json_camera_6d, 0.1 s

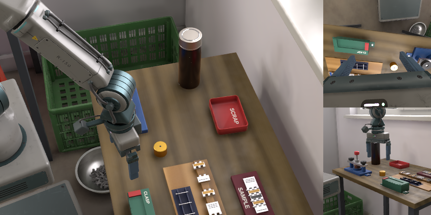R -90 114 1276, 2 66 75, -43 -67 60, 110. Base. Camera 1180, -2 -66 -75
{"arm": {"position": [-0.090, 0.114, 1.276], "rotation": [-0.904, 0.330, -0.271, -0.427, -0.673, 0.604], "gripper": 0.110}, "base": [0.000, 0.000, 0.000]}

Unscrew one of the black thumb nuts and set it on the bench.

{"arm": {"position": [-0.090, 0.110, 1.279], "rotation": [-0.917, 0.309, -0.252, -0.399, -0.683, 0.612], "gripper": 0.110}, "base": [0.000, 0.000, 0.000]}
